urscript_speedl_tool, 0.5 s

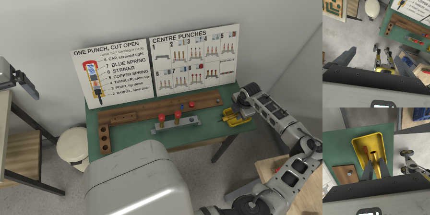R 349 962 463, 6 100 2, 32 0 -95, 19. L -367 484 270, 0 100 0, 95 0 31, 110. Base. Camera 1024, 0 89 46, 100 0 0

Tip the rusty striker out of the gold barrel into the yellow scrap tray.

speedl(in_tool([0.028, 0.003, 0.066, 0.00, -0.63, 0.00]), a=5) # right
rq_move(255) # right
speedl(in_tool([0.000, 0.000, 0.000, 0.00, 0.00, 0.00]), a=5) # left
rq_move(0) # left
set_base([0.000, 0.000, 0.000])
